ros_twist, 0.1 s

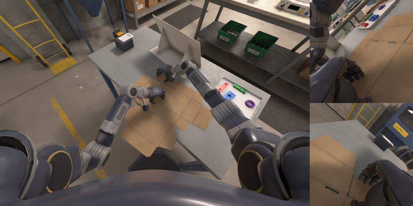R 658 -50 828, 13 16 -98, 62 76 21, 46, tips 15 16 124, 21 78 125, 4 78 125, -12 78 122, -27 80 109. L 476 -21 829, 10 -18 -98, -47 86 -21, 46, tips 15 -17 124, 21 -77 125, 4 -78 125, -12 -79 122, -27 -80 109. Base. Head 0 60. Camera 101 0 1453, 49 0 -87, 0 -100 0

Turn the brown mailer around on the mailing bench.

right_twist: {linear: {x: -0.002, y: -0.001, z: -0.031}, angular: {x: 0.00, y: 0.00, z: 0.00}}
right_gripper: {position: 0.047}
right_thumb: {thumb_x: 0.000, thumb_y: 0.000, thumb_z: 0.000}
right_index: {index_x: 0.000, index_y: 0.000, index_z: 0.000}
right_middle: {middle_x: 0.000, middle_y: 0.000, middle_z: 0.000}
right_ring: {ring_x: 0.000, ring_y: 0.000, ring_z: 0.000}
right_little: {little_x: 0.000, little_y: 0.000, little_z: 0.000}
left_twist: {linear: {x: -0.002, y: -0.002, z: -0.034}, angular: {x: 0.00, y: 0.00, z: 0.00}}
left_gripper: {position: 0.046}
left_thumb: {thumb_x: 0.000, thumb_y: 0.000, thumb_z: 0.000}
left_index: {index_x: 0.000, index_y: 0.000, index_z: 0.000}
left_middle: {middle_x: 0.000, middle_y: 0.000, middle_z: 0.000}
left_ring: {ring_x: 0.000, ring_y: 0.000, ring_z: 0.000}
left_little: {little_x: 0.000, little_y: 0.000, little_z: 0.000}
cmd_vel: {linear: {x: 0.000, y: 0.000}, angular: {z: 0.00}}
head: {pan: 0.00, tilt: 0.00}
